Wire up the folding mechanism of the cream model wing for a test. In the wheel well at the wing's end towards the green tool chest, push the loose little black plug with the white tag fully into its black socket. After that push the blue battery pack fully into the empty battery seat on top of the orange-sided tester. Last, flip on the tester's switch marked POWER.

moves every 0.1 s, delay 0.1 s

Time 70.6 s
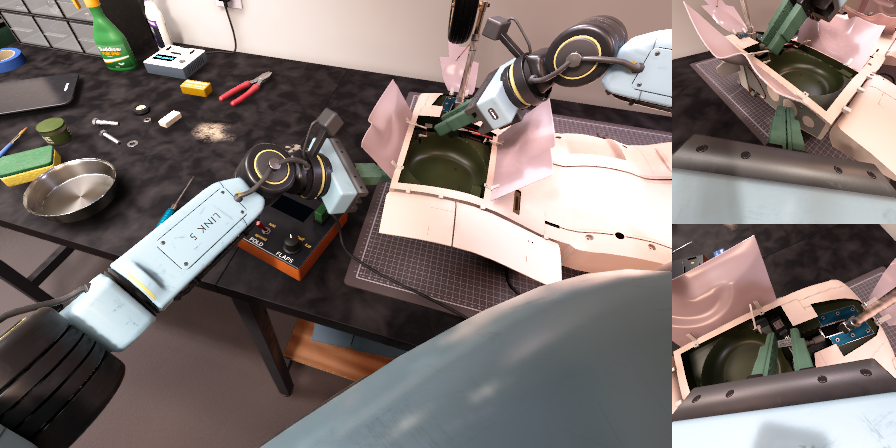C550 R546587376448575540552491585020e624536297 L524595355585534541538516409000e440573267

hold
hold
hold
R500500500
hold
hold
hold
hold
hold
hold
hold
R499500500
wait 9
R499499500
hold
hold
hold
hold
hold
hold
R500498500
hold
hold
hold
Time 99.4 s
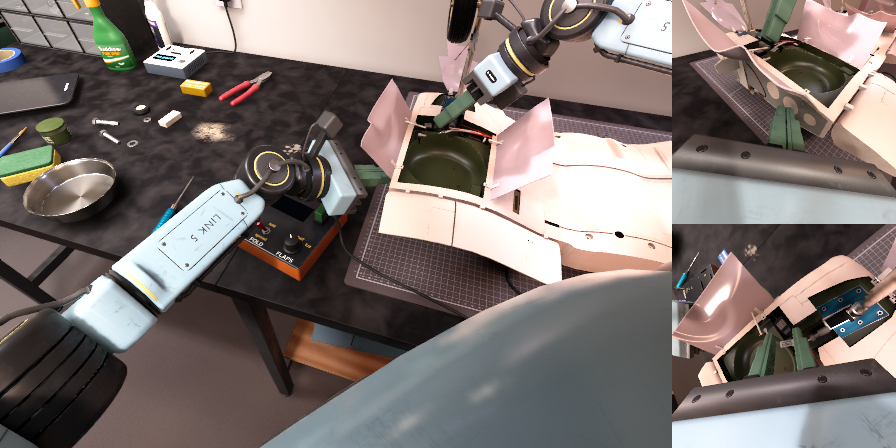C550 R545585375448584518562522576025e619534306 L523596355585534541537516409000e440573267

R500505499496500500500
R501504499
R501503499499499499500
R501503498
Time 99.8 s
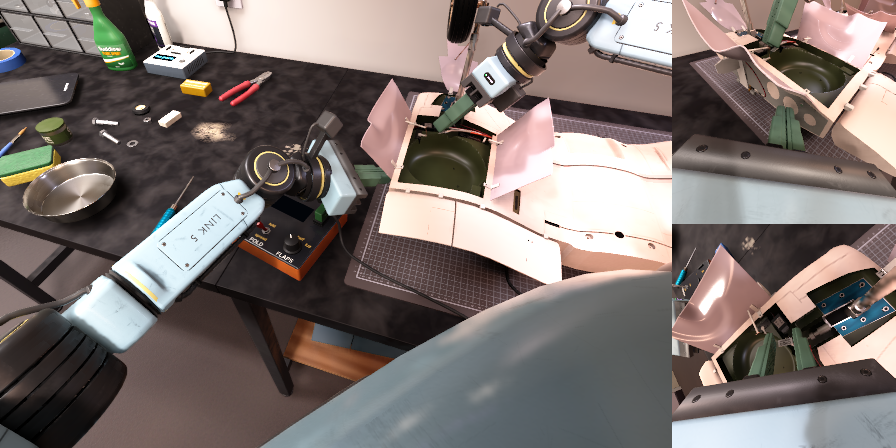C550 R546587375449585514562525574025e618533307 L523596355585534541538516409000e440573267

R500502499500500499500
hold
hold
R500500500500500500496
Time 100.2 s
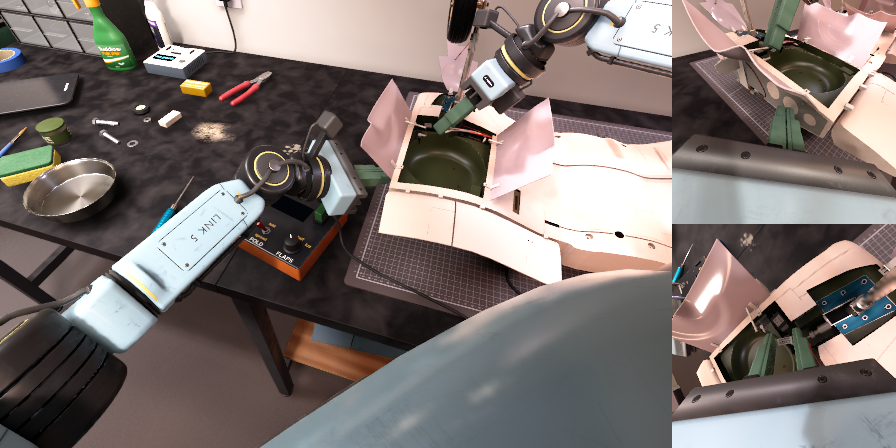C550 R546588375450586513562524575025e618533307 L523596355585534541537516409000e440573267

hold
R500500500500500500496
hold
R500500500500500500496
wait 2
R501500500
R502499501501500500500
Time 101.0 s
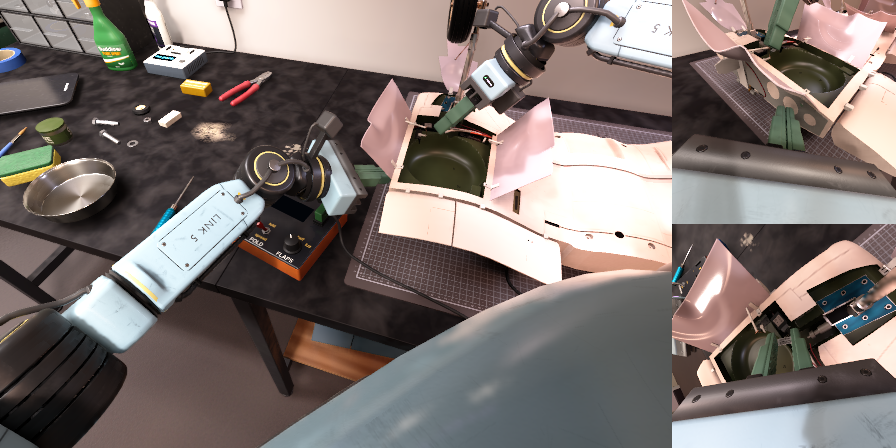C550 R546588374450586513562524575020e618533307 L523596355585534541537516409000e440573267

R503499501504500501500
R502499500507500502500
R501500500511500503500
R501499501514499504500
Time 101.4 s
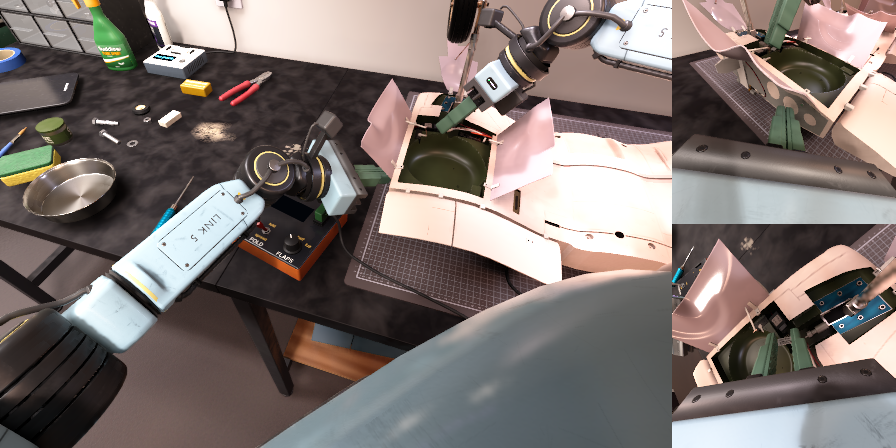C550 R547587375449585517562522576020e620534305 L523596355585534541537516409000e440573267

R501499501516499505500e511508478
R501499501518499505500
R500498500517499505500
R501499500515500504500
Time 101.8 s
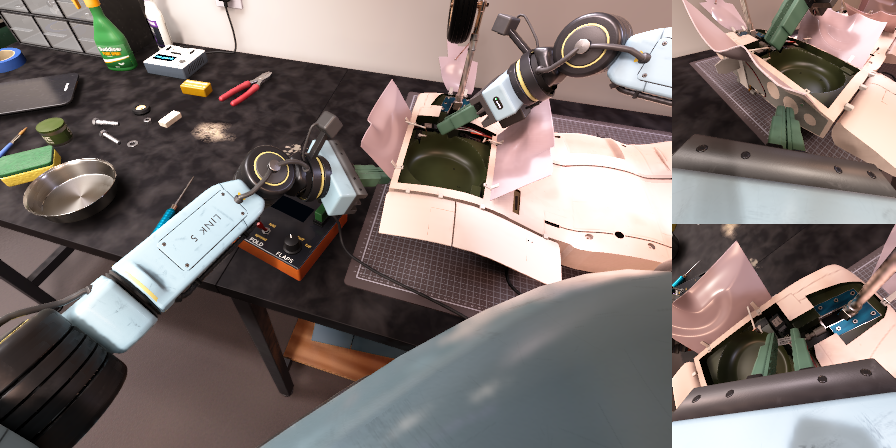C550 R547587375444576533560509580020e624537296 L523596355585534541537516409000e440573267

R501500500512500504500
R500500500508500503500
R500500500504500501500
hold
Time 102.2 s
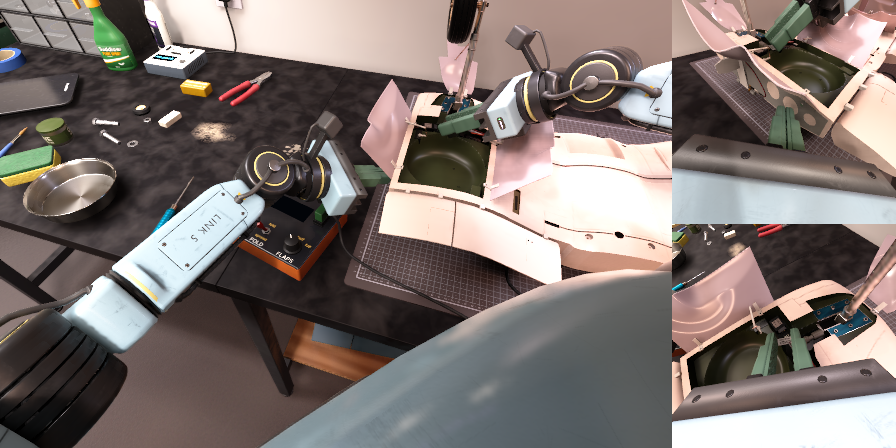C550 R547587375439564547559496581020e627538291 L523596355585534541537516409000e440573267

hold
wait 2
R500501501
hold
hold
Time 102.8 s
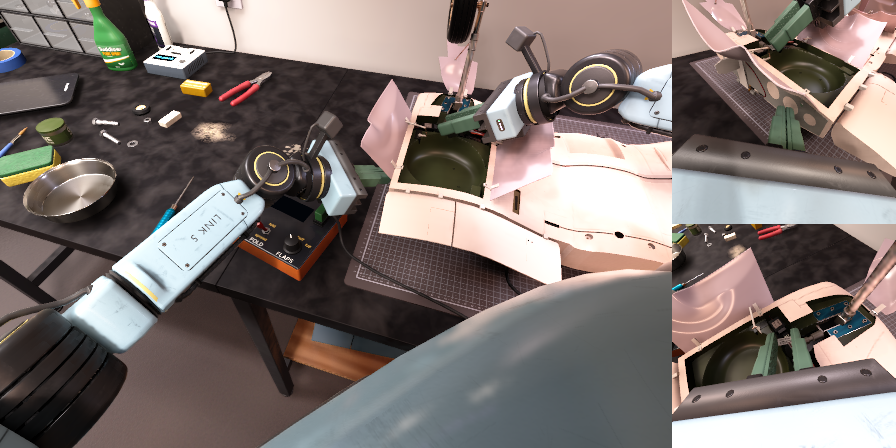C550 R547587375439563549559495581020e627538290 L523596355585534541537516409000e440573267

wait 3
R499500499
hold
R499499500
hold
R499500501
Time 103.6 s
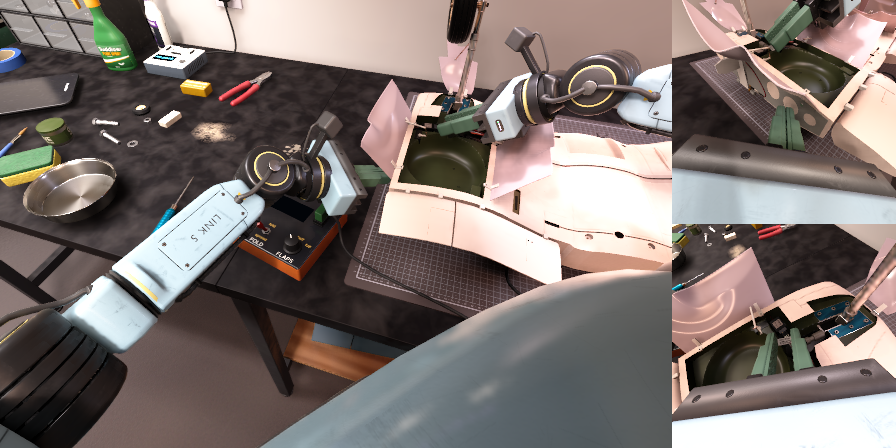C550 R547587375439563549559495581020e627538291 L523596355585534541537516409000e440573267

hold
hold
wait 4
R499500499
hold
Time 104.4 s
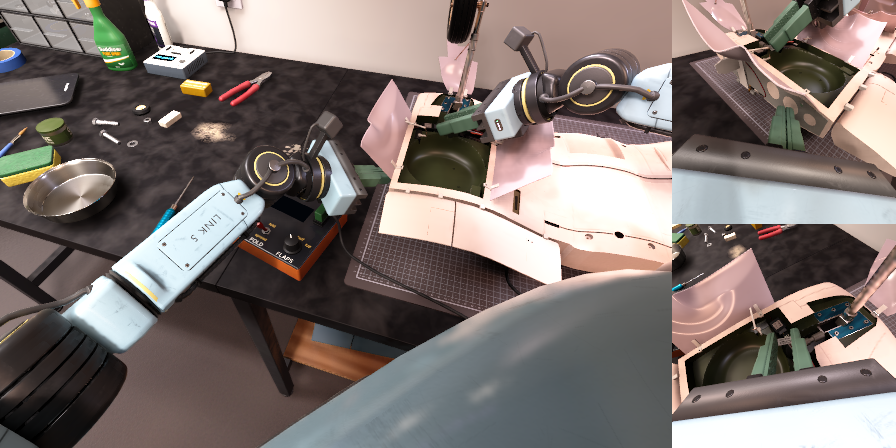C550 R547587375439563549559495581020e626538291 L523596355585534541537516409000e440573267

hold
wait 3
R499499500
hold
hold
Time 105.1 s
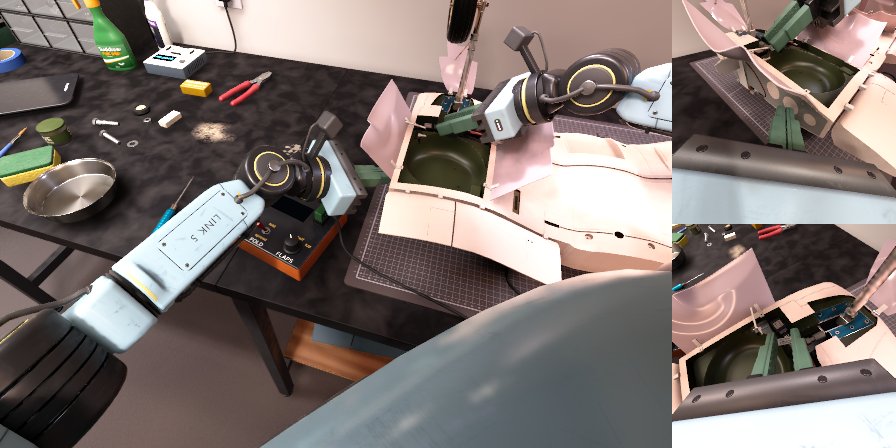C550 R546587375439563549559495581020e626538291 L523596355585534541537516409000e440573267

hold
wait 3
R500500500500499500500
R499500501500497500500
R499500501500497500500
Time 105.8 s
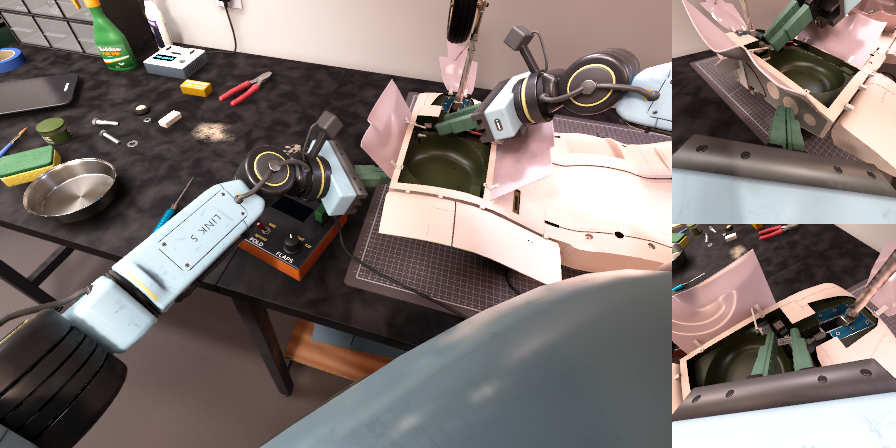C550 R546586375439563548558495581020e626538291 L523596355585534541537516409000e440573267

R499500500501497500500
R499500500501497500500
R499500501500497500500
hold
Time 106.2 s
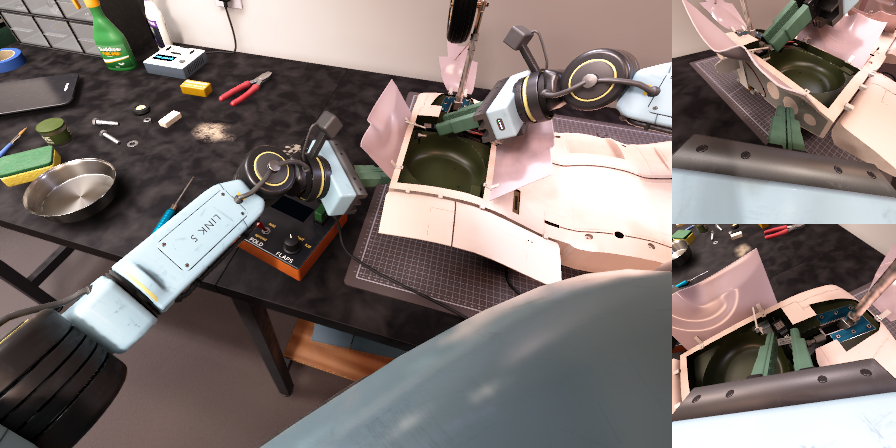C550 R546586375437562546555494584020e626538291 L523596355585534541537516409000e440573267

hold
hold
R498500500
hold
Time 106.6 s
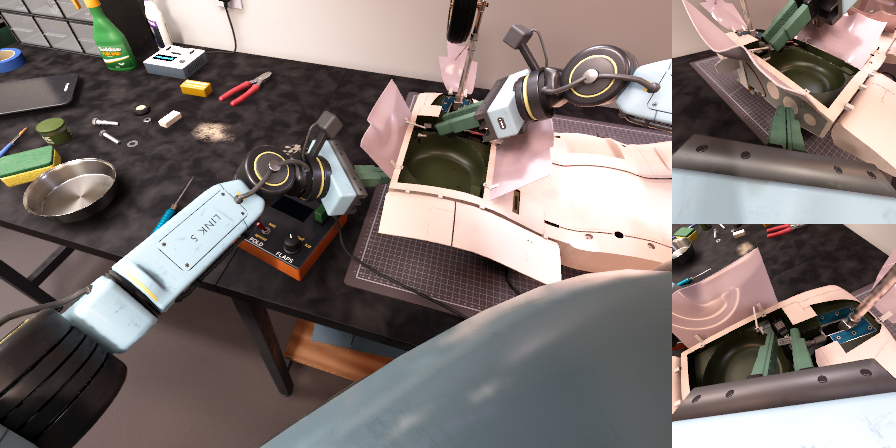C550 R546587375436563544553495584020e626538292 L523596355584534541538516409000e440573267

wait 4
R499500500500500500504
hold
R498500501
hold
R497500501
hold
R497500501
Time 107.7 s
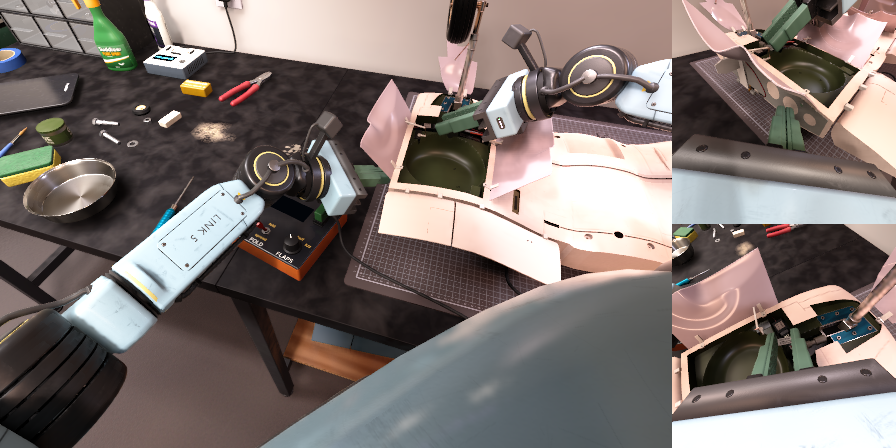C550 R546587375436563544554495584020e626538292 L523596355584534541538516409000e440573267

R497500501
hold
R496500501
hold
R495500501
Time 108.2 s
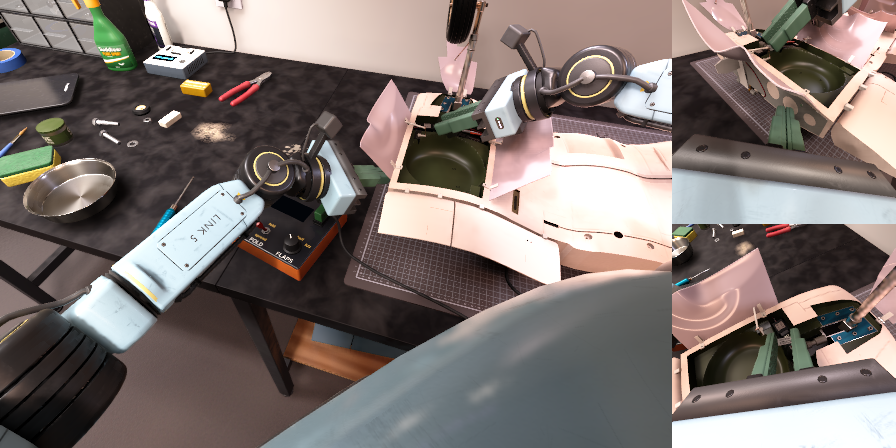C550 R545587375437563545554494584020e626538293 L523596355584535541538516409000e440573267

hold
hold
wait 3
R496500501501499501490
hold
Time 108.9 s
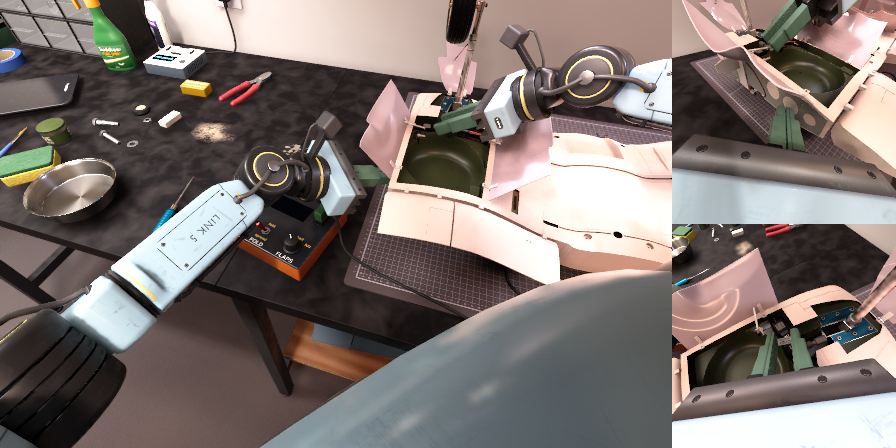C550 R545587375437563545554494584020e626538293 L523596355584535541538516409000e440573267

R495500501500500501500
R495500501500500501500
R494500501 L502499500
R494500501501499502500
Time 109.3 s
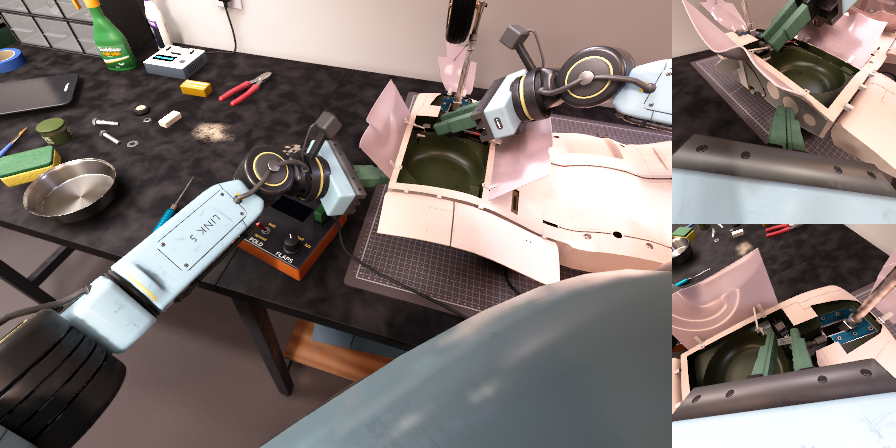C550 R545587376437563545554494584020e626538293 L523596355584535541538516409000e440573267

L503499499
R494500501
R493500501500500502500
hold
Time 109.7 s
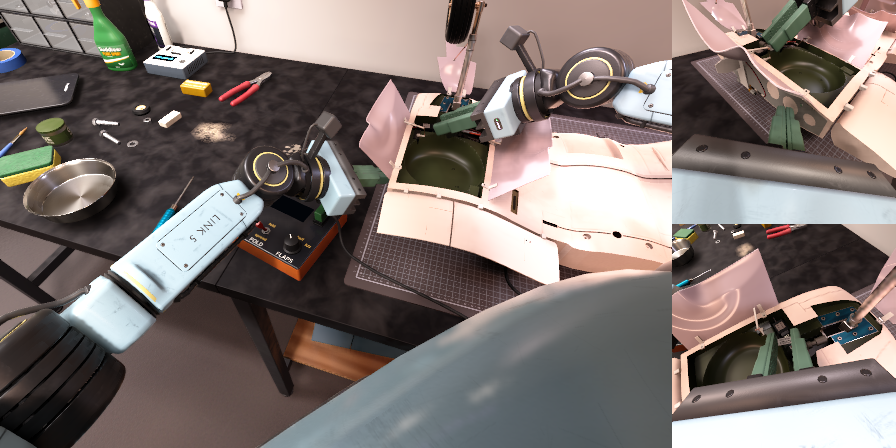C550 R545587376436562545554495584020e626538293 L523596355584535541538516409000e440573267

R492500501 L504499499
R492500501501499502500
R492500502
R492500502
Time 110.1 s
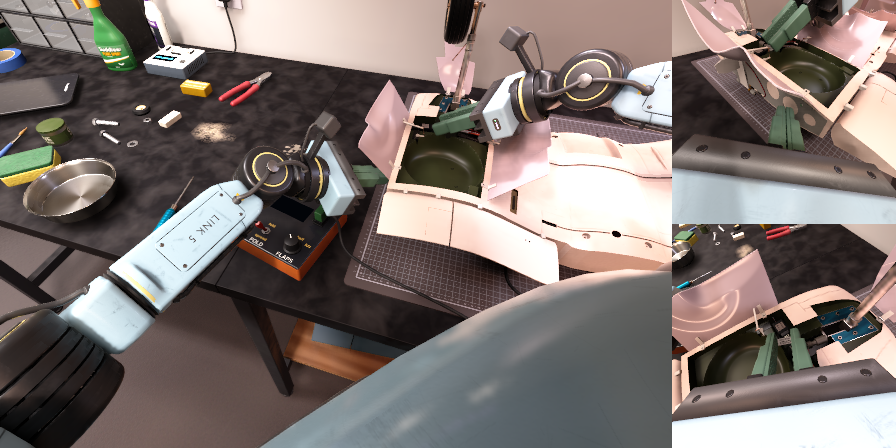C550 R545587376436562545554495584020e626538293 L522596355584535541538516409000e440573267

L506499499
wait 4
R492500501
R492500501501498502500 L507498499
R491500501 L508498499
L509498499
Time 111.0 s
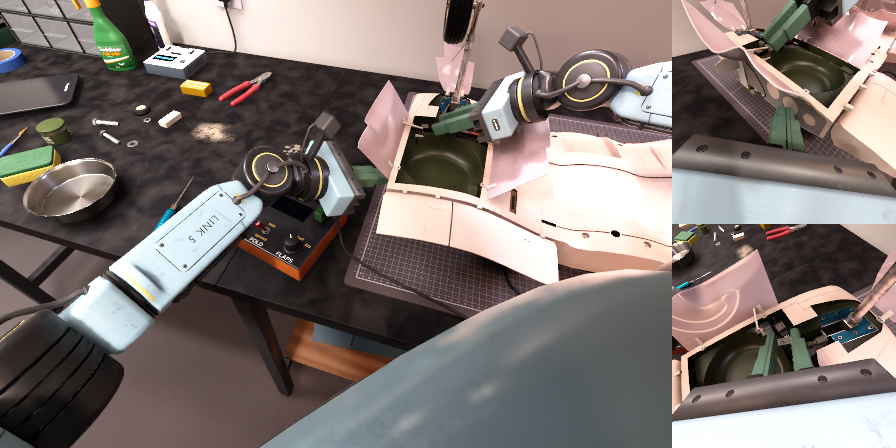C550 R544587376436562545554495584020e626538293 L522596355584535542538517409000e440573267

R490500502500498503500
L510498498
R491500501
R490500501501498502500 L509499500
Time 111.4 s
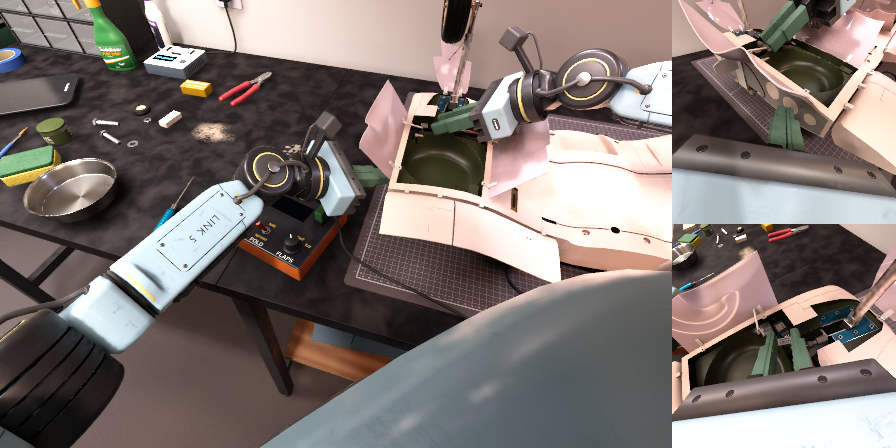C550 R544587376434561545554496584020e625538294 L523596355584535541538516409000e440573267

hold
R489500501 L509499500
hold
hold
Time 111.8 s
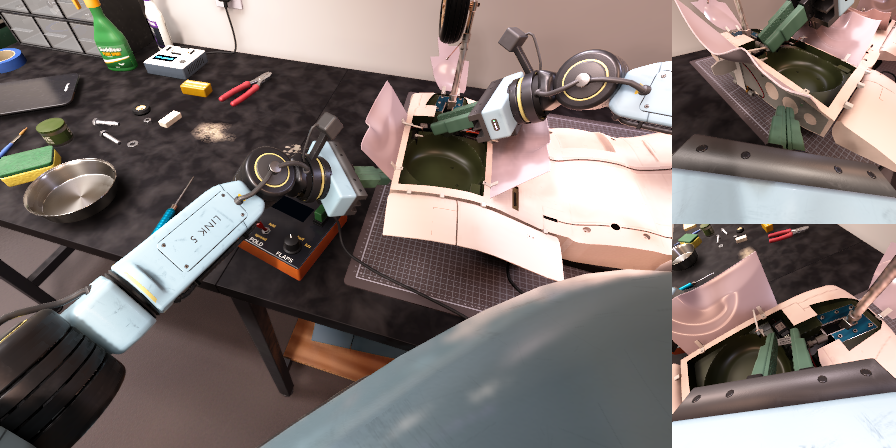C550 R544587376434561545553495584020e625538294 L523596355584535541538516409000e440573267

L509498500
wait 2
R491499500500497502500 L507498499
L506498499
R492499500 L504498499
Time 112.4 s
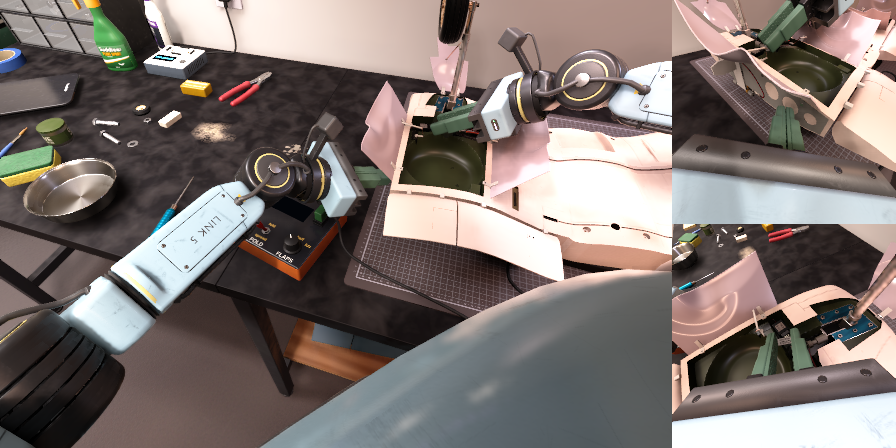C550 R544587376434561544553495585020e625538294 L523596355584535541538516409000e440573267

R493499500500497502500 L502498498
R494499500 L501498498
R495499500501498502500 L499498498
R496500501501498501500 L497498498
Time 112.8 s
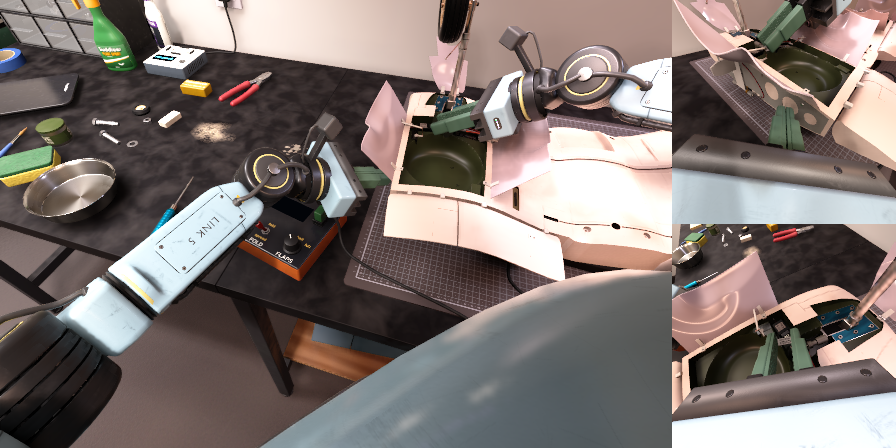C550 R544587376432560542551496586020e625538294 L523596354584535541538517409000e439573267

R497500501 L496499498
R498500500500498501500 L494500499
R499500500 L494500499
L495499500
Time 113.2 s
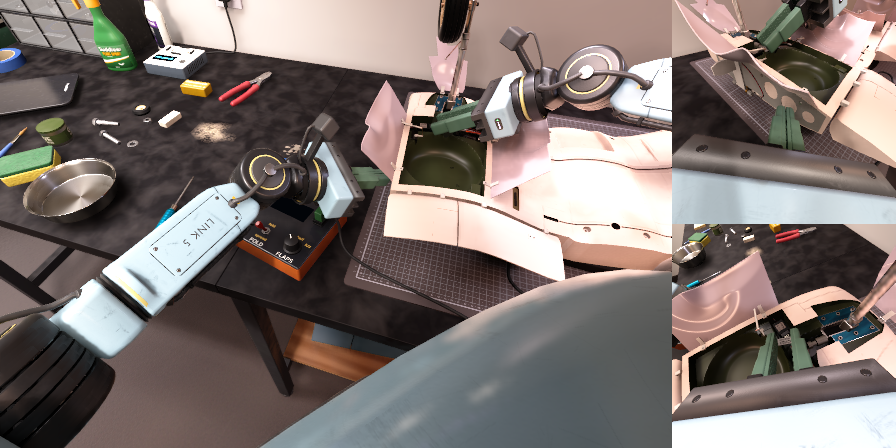C550 R544587376431560541549496587020e625538294 L522595353585534541537516409000e437574266

hold
hold
hold
L500501502502499501500
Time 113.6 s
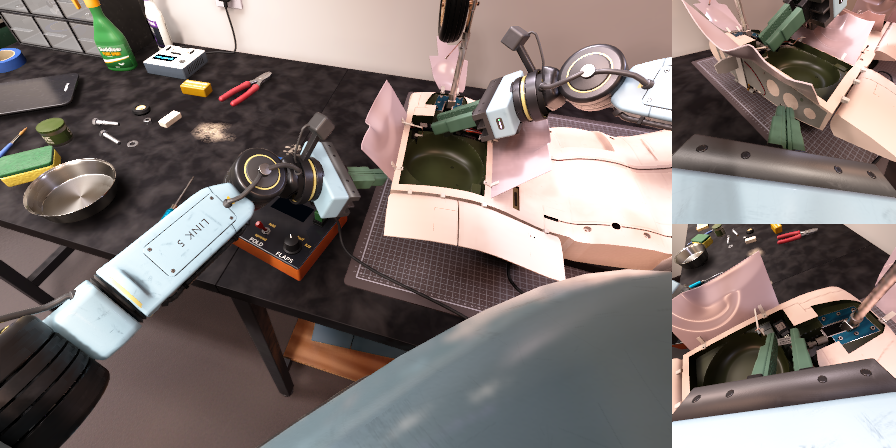C550 R544587376430559541548497588020e625539294 L521595353585534541537516409000e436574266

L501501504505499502500
L502501507509498504500
L502501509511497505500
L502501511514496507500
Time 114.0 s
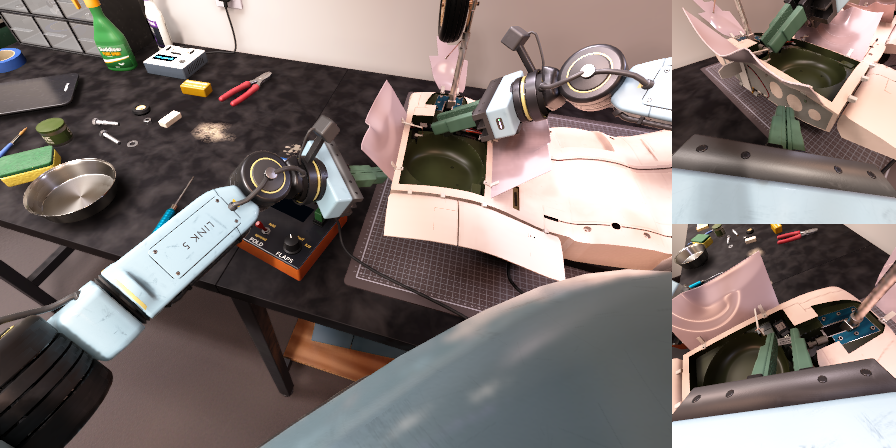C550 R544587376430559541548497588020e625539294 L521595355583534545539524411000e437574266

L502502513515496507500
L503501513516495507500
L503502512515495507500
L502500511514496506500
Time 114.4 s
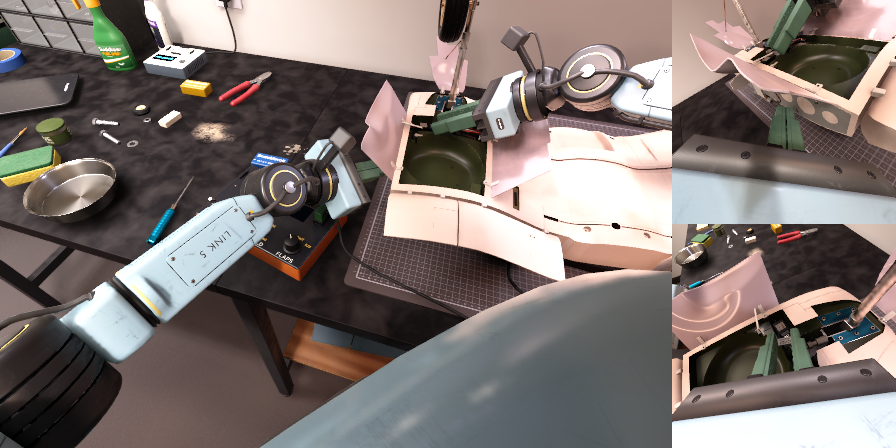C550 R544587376430559541548497588020e625539294 L522596360576531557540546421000e439574266

L501501510512497506500
L501501508509498504500
L501500505506498502500
L500501502
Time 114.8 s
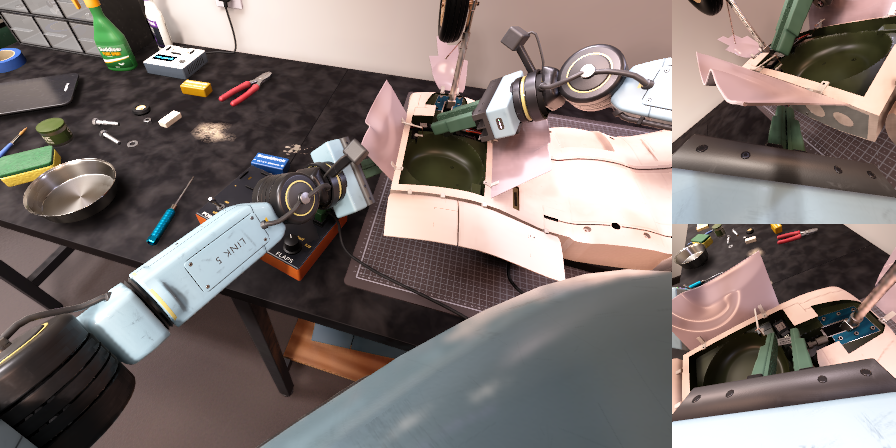C550 R544587376430559541548497588020e625539294 L523596364571525566539564434000e442574267

hold
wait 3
L501500500
L502500500
L502500500
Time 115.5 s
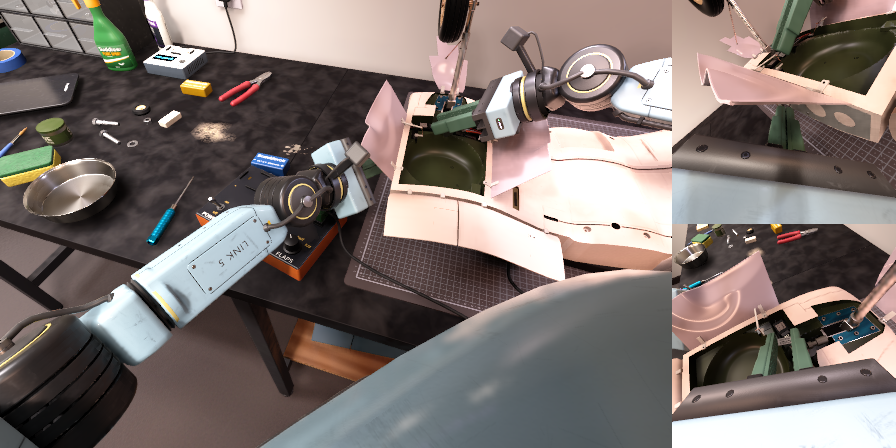C550 R544587376430559541548497588020e625539294 L523596365570525567540565435000e442575266

L502500500
L502500500
L502500500
L502500500
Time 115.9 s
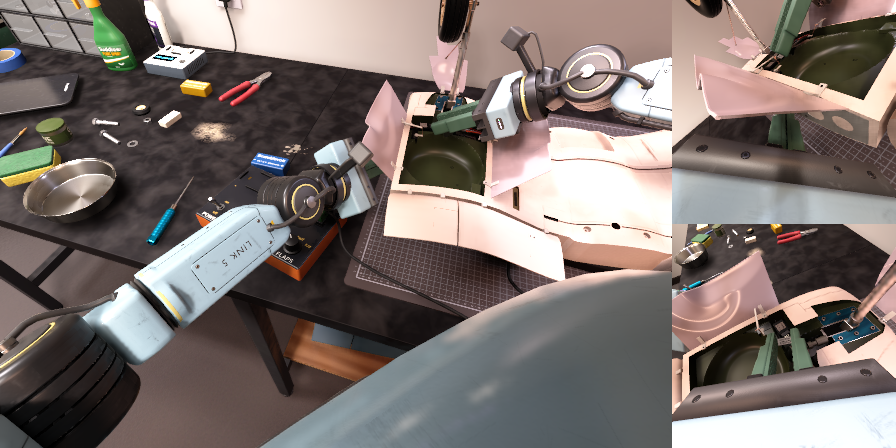C550 R544587376430559541548497588020e625539294 L524596365570525567539565435000e443574267

L502500500
L502500500
L502500500
L503500500
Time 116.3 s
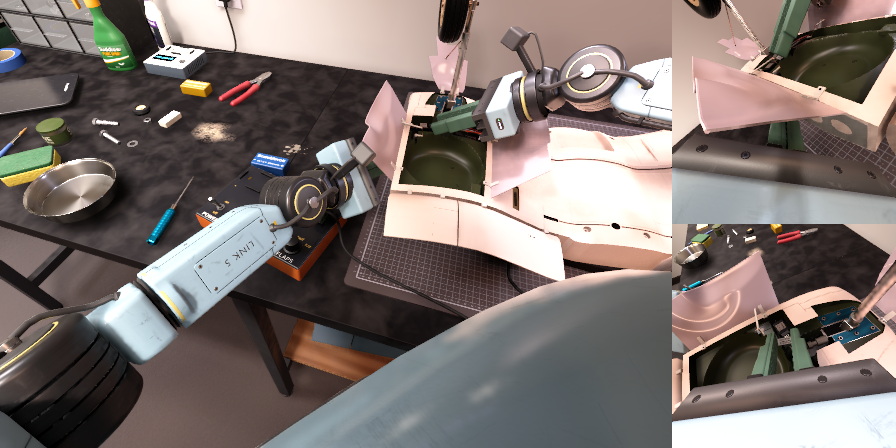C550 R544587376430559541548497588020e625539294 L525596365570525567540565435000e444574267

R500500500 L500500500
hold
hold
hold
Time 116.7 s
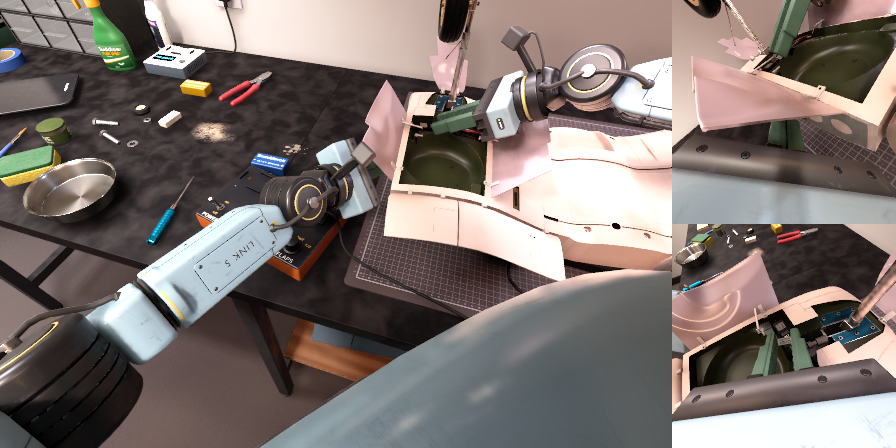C550 R544587376430559541548497588020e625539294 L525596364570525567540565435000e444574267

hold
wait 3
R499501500 L501500500
R497502501 L502500501
L503500501
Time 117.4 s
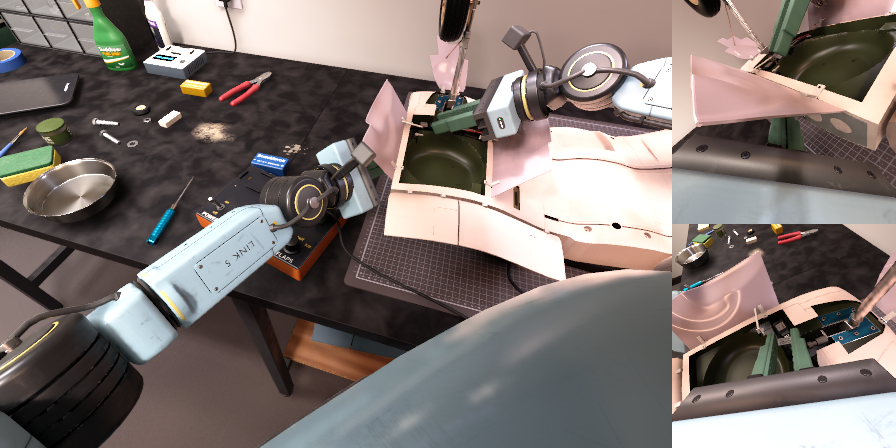C550 R544586376430559541548497588020e625539294 L525596365570525567540565435000e444574267

R496502500 L504500501
R495502500 L506499500
R494501500 L507499500e503495503
R493501500 L508498500e503493505
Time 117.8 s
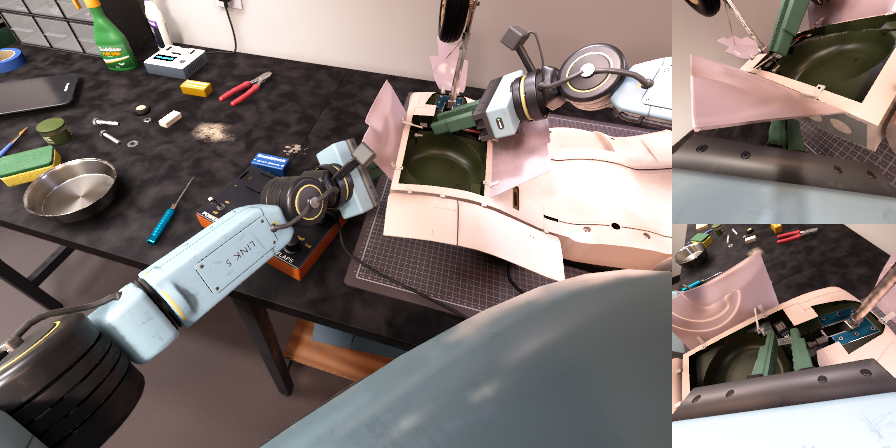C550 R544587376431559541548496588020e625538294 L525597365570525567540565435000e444574267

R492501500 L509498500500501500500e504493505
L510498500e506494504
R491500500 L512497500e507494504
R490500500 L513497500e507494504
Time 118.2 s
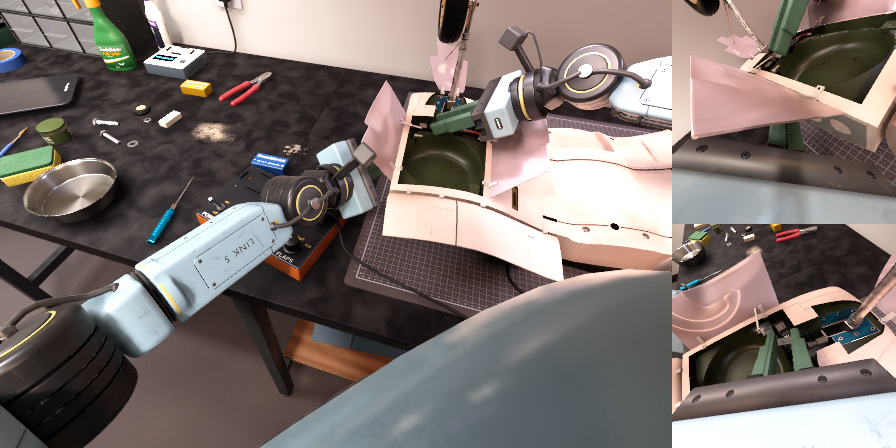C550 R544587376431560541548496587020e625538294 L525597365569526567539565435000e443572268

R489500499 L514497499e508495504
R488500499 L515496499e509495503
R487500498 L516496498e509495503
hold
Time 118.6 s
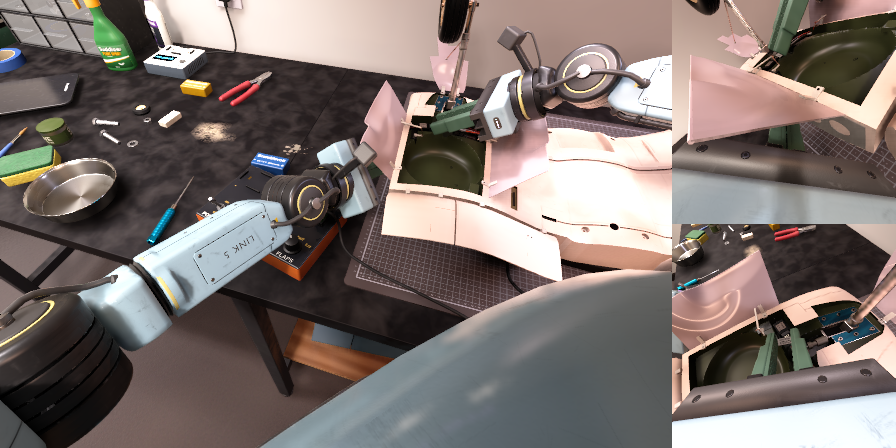C550 R544587377432561541549496587020e625538295 L525597365569526567539565435000e443570269

hold
hold
R488499498 L514495497
R490499498 L513495497
R491499498 L511495497
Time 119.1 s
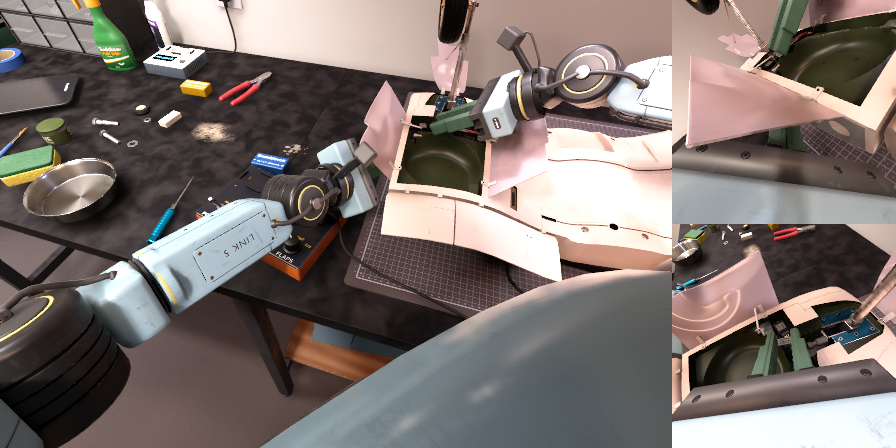C550 R544587377432561542549495587020e625538295 L525598366569526568539565435000e443569270

R493499498 L509495497
R494499498 L506496497
R495499498 L504496497
R497499499 L502496497
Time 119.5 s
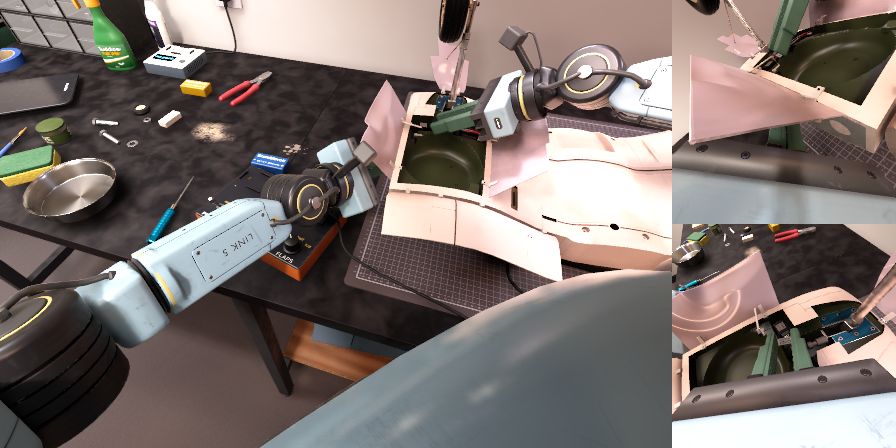C550 R544587376431560542549496587020e625538294 L525597365569526567539565435000e442569270

R498499499 L500497497
R499500500 L498497497
R500500500 L496498496
L495499496
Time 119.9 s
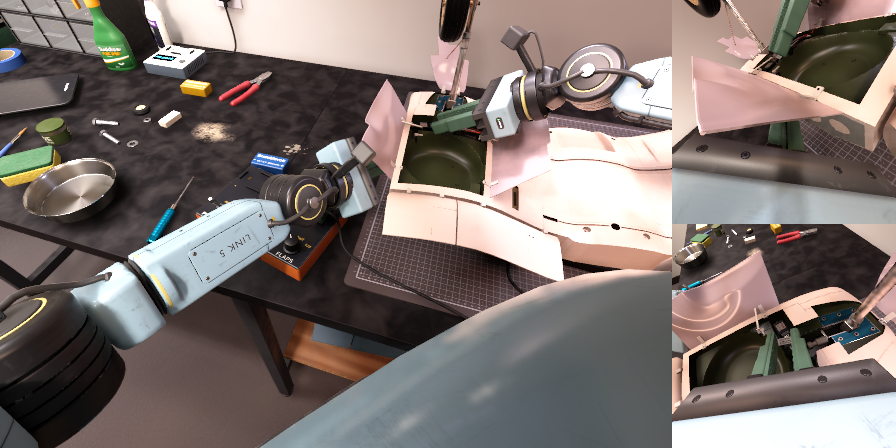C550 R544587376430559541548496587020e625538294 L525596365570525567539565434000e441569269

R501501500 L495500497
L497500499
hold
hold
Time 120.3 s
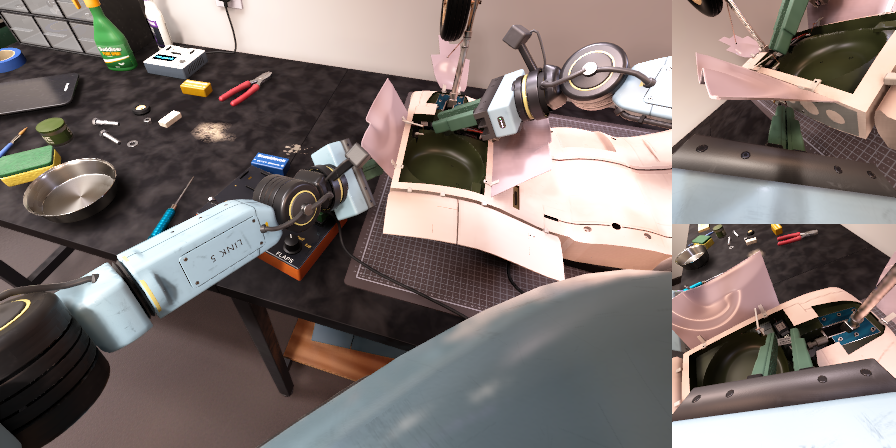C550 R544586376430559541548497588020e625539294 L523596363570525567539565434000e438569269

L500500500
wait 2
R501502500
hold
R502501500
R503501499
hold
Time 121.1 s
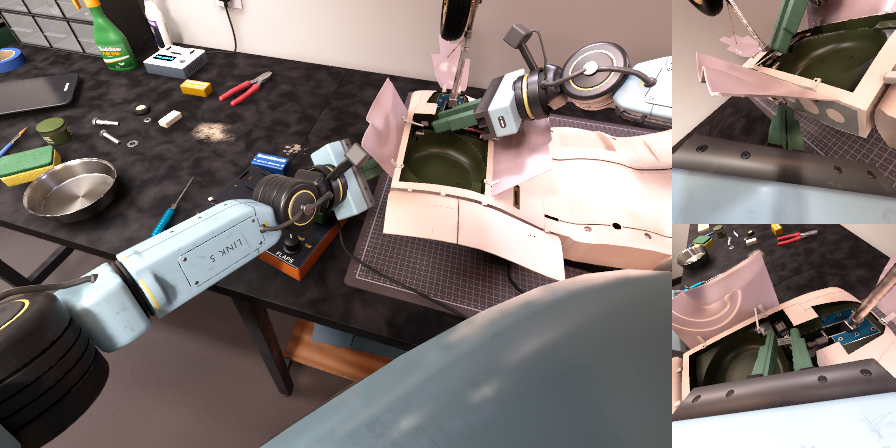C550 R544586376430559541548497588020e625539293 L523596363570525567539565434000e438569269

hold
R502501500500500499510 L493496497
R502501500500501499507 L486493495
L479490493
R500500500 L475488490
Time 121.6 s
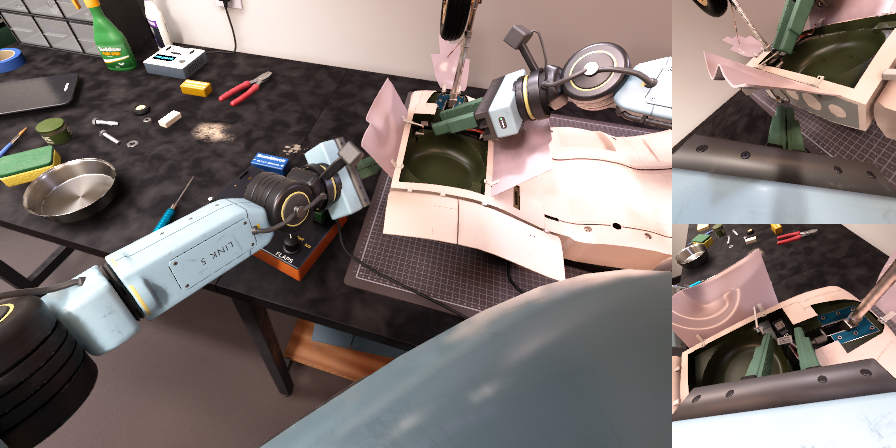C550 R545586376430559541548496588030e625539293 L521595363570525567539565435000e434570268

L471485489
R500500500 L469483489
R500495500 L464480488
R500490500 L458477486500500500500
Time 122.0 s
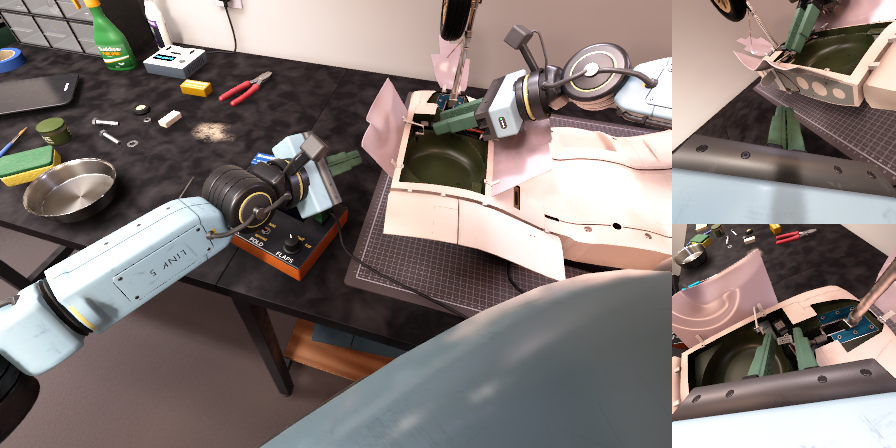C550 R545586376431559541549496587027e626538293 L508589358570525567539565434000e422571263

R500483498 L454477483499498500500
R500477497 L454480480497496499500
R496469495 L457486476493492499500
R490463493500499500526e500499500 L459493474490488499500
